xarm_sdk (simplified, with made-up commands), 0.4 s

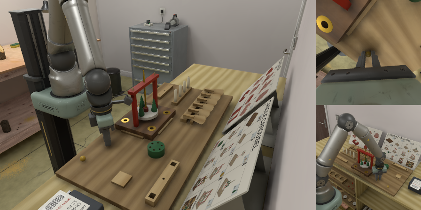R 428 -195 881, 0 3 -100, 76 -65 -2, 17. Base. Camera 903 -687 1381, -42 77 -48, 88 48 -1
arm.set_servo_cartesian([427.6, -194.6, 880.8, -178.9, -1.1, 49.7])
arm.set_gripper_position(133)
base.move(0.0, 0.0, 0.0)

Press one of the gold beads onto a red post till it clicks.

arm.set_servo_cartesian([427.5, -193.2, 892.8, -178.9, -1.0, 49.7])
arm.set_gripper_position(0)
base.move(0.0, 0.2, 0.0)
